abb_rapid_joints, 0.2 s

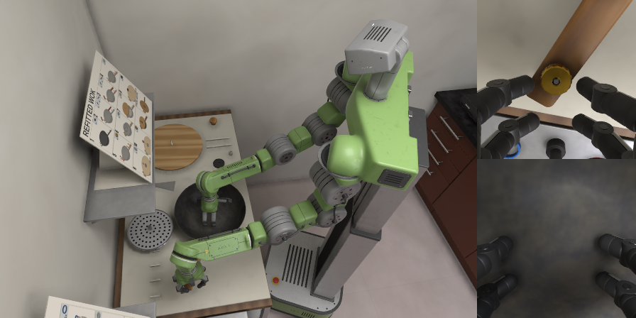R joints -40 28 33 25 32 -103 -33, 498 152 30, 1 0 -100, -25 97 0, 70, tips 19 -43 147, 18 42 146, -18 43 146, -18 -43 146. L joints 36 -6 77 25 40 -118 41, 452 472 102, 0 0 -100, -80 -60 0, 34, tips 18 24 147, 18 -27 146, -18 -23 147, -18 22 146. Torso joints 775. Base. Camera 200 825 1327, 16 -61 -78, -96 -29 2
T_ROB_R: MoveAbsJ [-39.8,27.6,32.9,25.1,32.1,-102.9,-32.7], vmax, fine, tool0;
T_ROB_R: g_MoveTo 69.7;
T_ROB_R: Set_thumb [18.9,-43.2,146.5];
T_ROB_R: Set_index [18.4,42.5,146.2];
T_ROB_R: Set_middle [-18.4,42.7,146.0];
T_ROB_R: Set_ring [-18.4,-43.4,146.2];
T_ROB_L: MoveAbsJ [36.3,-5.7,77.4,24.6,40.0,-118.4,40.9], vmax, fine, tool0;
T_ROB_L: g_MoveTo 34.4;
T_ROB_L: Set_thumb [18.2,23.8,146.6];
T_ROB_L: Set_index [18.4,-26.7,146.3];
T_ROB_L: Set_middle [-18.4,-22.6,146.5];
T_ROB_L: Set_ring [-18.4,22.4,146.2];
Set_torso [775.0];
Set_base [0.0,0.0,0.0];

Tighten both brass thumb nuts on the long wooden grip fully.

T_ROB_R: MoveAbsJ [-39.6,28.4,30.8,24.6,31.7,-101.2,-33.8], vmax, fine, tool0;
T_ROB_R: g_MoveTo 54.9;
T_ROB_R: Set_thumb [18.9,-43.4,146.5];
T_ROB_R: Set_index [18.4,37.5,147.2];
T_ROB_R: Set_middle [-18.4,43.3,146.5];
T_ROB_R: Set_ring [-18.4,-37.3,147.3];
T_ROB_L: MoveAbsJ [36.2,-6.2,78.7,23.2,39.6,-117.7,49.5], vmax, fine, tool0;
T_ROB_L: g_MoveTo 31.1;
T_ROB_L: Set_thumb [18.1,23.9,146.6];
T_ROB_L: Set_index [18.4,-24.4,146.3];
T_ROB_L: Set_middle [-18.4,-22.7,146.6];
T_ROB_L: Set_ring [-18.4,23.2,146.2];
Set_torso [774.2];
Set_base [0.0,-0.2,0.0];
